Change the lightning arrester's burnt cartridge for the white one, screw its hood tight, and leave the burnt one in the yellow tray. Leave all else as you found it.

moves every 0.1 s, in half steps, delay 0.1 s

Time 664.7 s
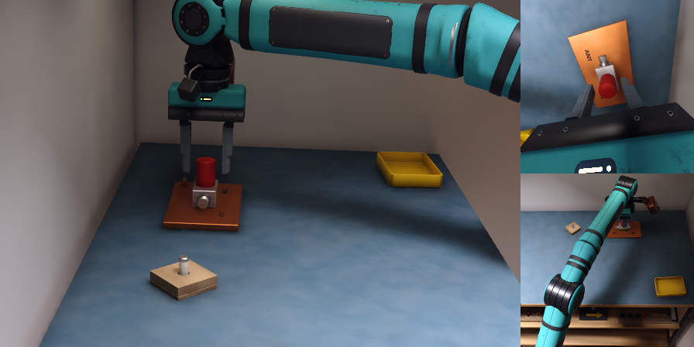C518 R483605562500600499400500502048

hold
R502496500500500500500
hold
hold
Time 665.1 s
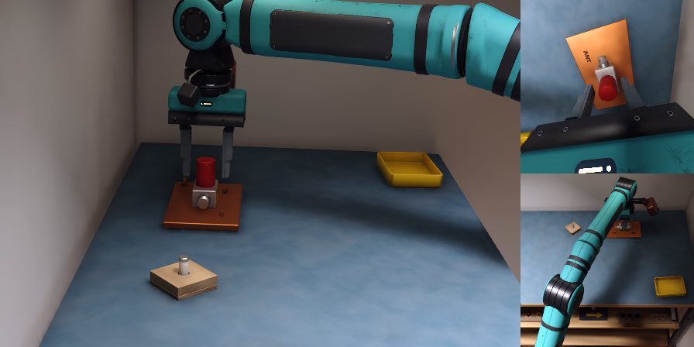C518 R483606562500600500400500502048

R502496498500500500460
R502496498500500500460
R502496498500500500460
R504496499500500500471
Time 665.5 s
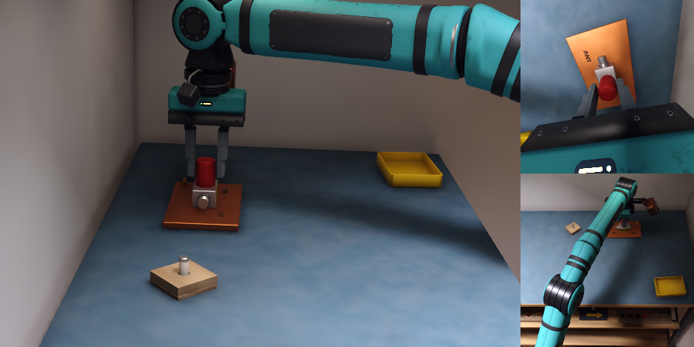C518 R483606562500600500400500502029

R506496499
R516496499
R528496499
R542496498
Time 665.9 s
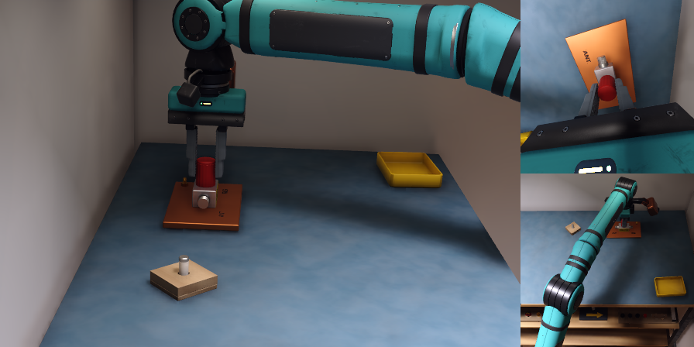C518 R483606562499600500400499502029

R546498497
R540496498
R532496498500492498500
R522496498500454500500
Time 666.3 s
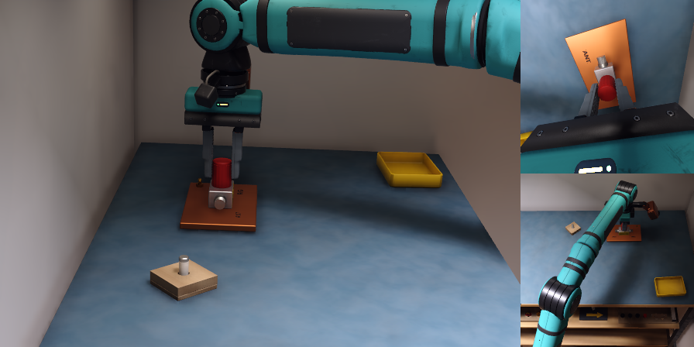C518 R490606562500600500400500502029

R514496499500412500500
R508496500500382500500
R504496501500370500500
R502496502500368500500
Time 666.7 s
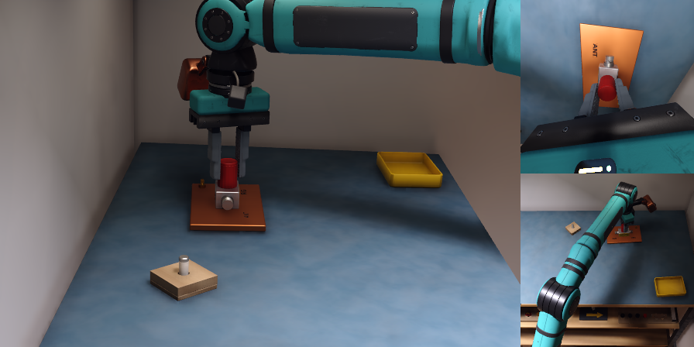C518 R491606562500600500412500452029

R502496502500366500500
R502496502500368500500
R502496502500368500500
R502496502500368500500
